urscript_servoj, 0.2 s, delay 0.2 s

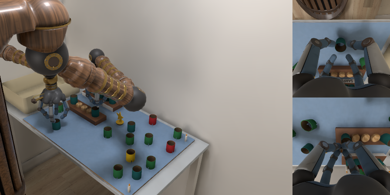R joints 17 52 -84 97 52 -98 30, 576 85 145, 0 0 -100, 71 71 0, 9, tips 0 -14 178, 14 0 178, 0 15 178, -14 0 178. L joints 70 63 -130 135 43 -85 32, 364 203 91, 0 0 -100, -70 71 0, 56, tips 0 38 179, 38 0 179, 0 -38 179, -37 0 179. Torso joints 449. Base. Camera -380 -985 1021, 69 52 -50, 63 -77 7
servoj([0.2984, 0.8996, -1.4670, 1.6870, 0.9048, -1.7183, 0.5165]) # right
rq_move(244) # right
set_thumb([0.000, -0.014, 0.178]) # right
set_index([0.014, 0.000, 0.178]) # right
set_middle([0.000, 0.015, 0.178]) # right
set_ring([-0.014, 0.000, 0.178]) # right
servoj([1.2221, 1.1057, -2.2751, 2.3588, 0.7491, -1.4795, 0.5577]) # left
rq_move(182) # left
set_thumb([0.000, 0.038, 0.179]) # left
set_index([0.038, 0.000, 0.179]) # left
set_middle([0.000, -0.038, 0.179]) # left
set_ring([-0.037, 0.000, 0.179]) # left
set_torso([0.449])
set_base([0.000, 0.000, 0.0000])

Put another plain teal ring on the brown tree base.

servoj([0.3254, 0.8775, -1.4825, 1.7046, 0.8721, -1.6856, 0.5168]) # right
rq_move(255) # right
set_thumb([0.000, -0.010, 0.175]) # right
set_index([0.010, 0.000, 0.175]) # right
set_middle([0.000, 0.008, 0.175]) # right
set_ring([-0.009, 0.000, 0.175]) # right
servoj([1.2155, 1.0931, -2.2871, 2.3321, 0.7350, -1.4649, 0.5531]) # left
set_thumb([0.000, 0.037, 0.179]) # left
set_base([0.000, 0.000, -0.0002])
